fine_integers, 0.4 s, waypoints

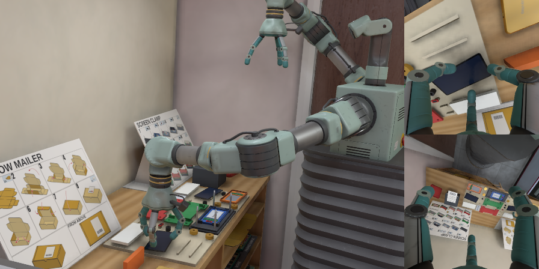R 381 1 512, 0 0 -100, 0 100 0, 142, tips 0 -82 147, 71 41 147, -71 41 147. L 423 564 41, 0 0 -100, -36 93 0, 65, tips 0 40 142, 35 -20 142, -35 -20 142. Base. Camera -282 1517 577, 51 -84 -20, -85 -53 6
38142,148,51185,-38,-31380,15,14210,0,-8183,14668,7070,4080,14674,-7071,4081,14674,42343,56391,4075,-5758,30883,54,6474,0,4048,14220,3533,-1992,14199,-3480,-1986,14186,0,0,0

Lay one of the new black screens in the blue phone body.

38163,173,51250,-40,-31386,2,14210,0,-8180,14669,7068,4079,14675,-7068,4079,14675,42320,56403,2729,-5759,30872,57,6366,0,4056,14217,3530,-1979,14207,-3469,-1982,14193,67,4,-1
